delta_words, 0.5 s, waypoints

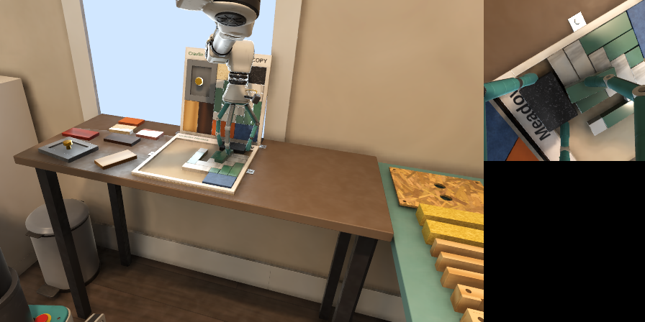R -9 443 931, -4 99 -16, -97 -8 -25, 84, tips 0 -51 199, 35 20 199, -46 28 200. Base. Camera 477, 2 47 88, 100 -5 0

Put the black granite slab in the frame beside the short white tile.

R left 1 down 9 near 3 tipaway 0 close 15t500507500i500500500m508490499 B500500500
